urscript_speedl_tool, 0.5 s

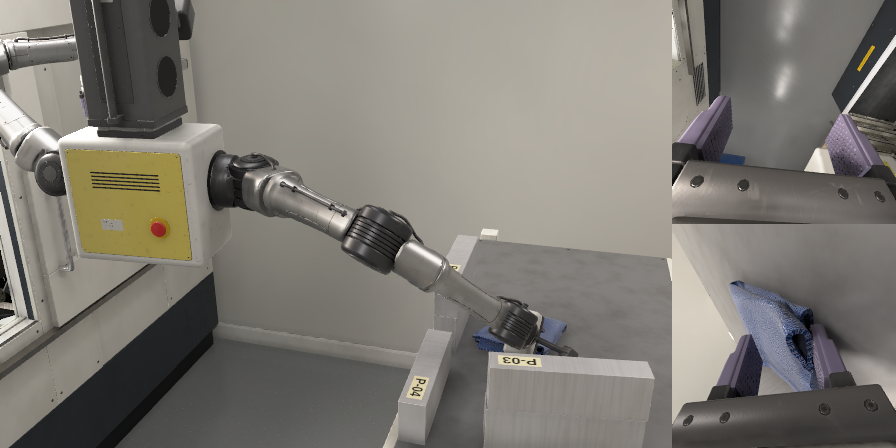R 392 787 1281, 42 62 66, -33 78 -53, 50. L -640 394 1879, 0 100 0, 97 0 -24, 94. Camera 2082, -1 37 93, 100 3 0

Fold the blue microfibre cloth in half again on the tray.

speedl(in_tool([-0.003, 0.006, 0.002, 0.02, 0.03, 0.02]), a=5) # right
rq_move(120) # right
speedl(in_tool([0.000, 0.000, 0.000, 0.00, 0.00, 0.00]), a=5) # left
rq_move(0) # left
